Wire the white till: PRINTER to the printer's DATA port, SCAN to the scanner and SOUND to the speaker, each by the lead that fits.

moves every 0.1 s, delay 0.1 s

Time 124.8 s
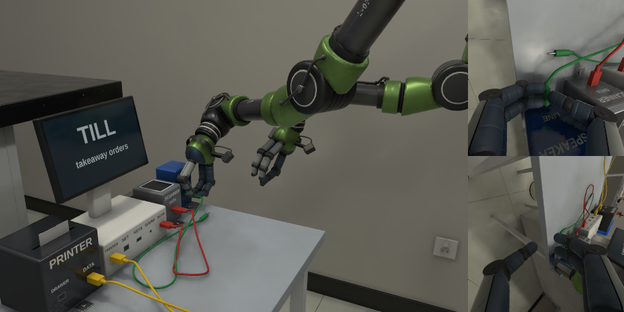C518 R517596505446568450468429437025t500478645i512520647m488520647e623537492 L475607494482594471452466419002t500510627i512490630m488491630e542533459

L500499500t500495498i500505498m500504498
L501499500500500500500t500501500i500501500m500501500
Lt500502500i500499500m500499500
Lt500503500i500497500m500497500
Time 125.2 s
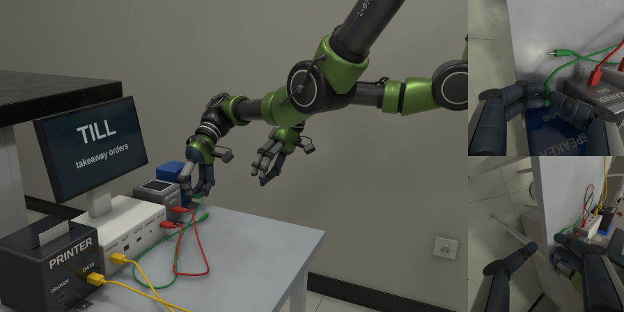C518 R517596505446568450468429437025t500478645i512520647m488520647e623537492 L475607494482594471452466419005t500512628i512490631m488490631e543533459

L502500498500499501500t500503499i500496499m500496499
L503501497501497502500m500496500
L504501496501496502500t500502500
L504501496501496502500t500501501i500498500m500497500
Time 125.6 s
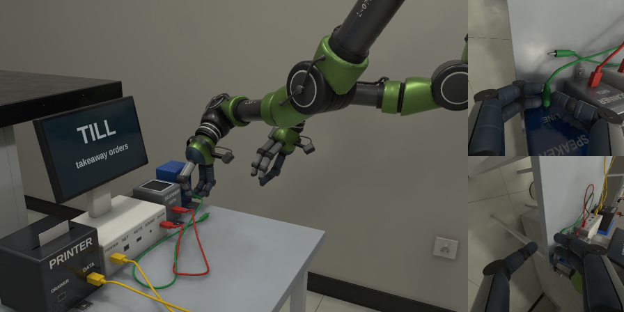C518 R517596505446568450468429437025t500478645i512520647m488520647e623537492 L475607494481594471455466418011t500515627i512486630m488486630e543533459

L503500496501497502500
Lt500501501
Lt500501501i500499500
Lt500501501
